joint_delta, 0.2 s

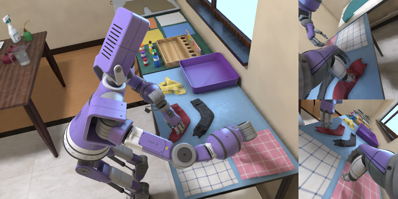R joints 93 25 -58 55 96 -83 -78, 585 -109 854, 0 0 -100, -17 99 0, 48, tips 15 15 124, 21 78 126, 4 79 125, -12 79 122. L joints 42 37 -50 141 20 -83 12, 334 51 817, 11 14 -98, -62 78 4, 45, tips 15 -17 124, 21 -77 126, 4 -77 125, -12 -77 122. Torso joints 405. Base. Camera 302 -881 1876, -6 75 -66, 99 -3 -13

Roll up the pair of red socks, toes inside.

R500500500500500500500501t500500500i500500500m500500500r500500500 L470460487508401456563496t500498500i500503500m500501500r500502500 B500500500
